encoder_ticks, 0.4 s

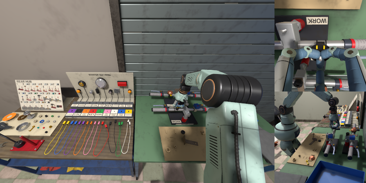R joints 14 37 78 2 59 -74, 554 -141 159, -3 1 -100, 52 85 -1, 2, tips 0 -9 132, 8 4 132, -8 4 132. Torso joints 279. Base. Camera 57 208 740, 77 -2 -64, -3 -100 0
2208,2472,2933,2072,2720,1211,2,0,-9,132,8,4,132,-8,4,132,279,0,0,2048

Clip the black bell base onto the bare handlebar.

2208,2471,2952,2082,2692,1194,0,0,-5,130,1,1,128,-1,1,127,279,0,0,2048
